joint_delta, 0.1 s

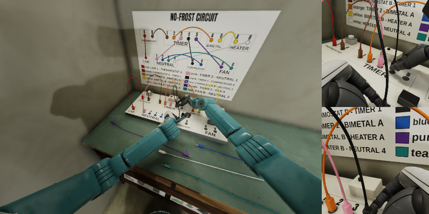R joints 61 9 -44 46 55 -34 40, 712 -51 54, 14 71 -70, 98 -18 2, 0, tips 17 37 124, 16 57 124, 7 45 63. L joints 39 -1 -51 89 -16 -73 110, 576 -49 56, 45 -56 -70, -77 -64 2, 0, tips 14 -36 125, 16 -56 126, 7 -45 63. Torso joints 322. Base. Camera 145 8 525, 75 7 -66, 10 -100 0

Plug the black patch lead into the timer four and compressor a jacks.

R503485501458522515463500t503527487i506473485m500500500 L501503489479501514515501t505466484i506532483m500500500 T499 B500500500
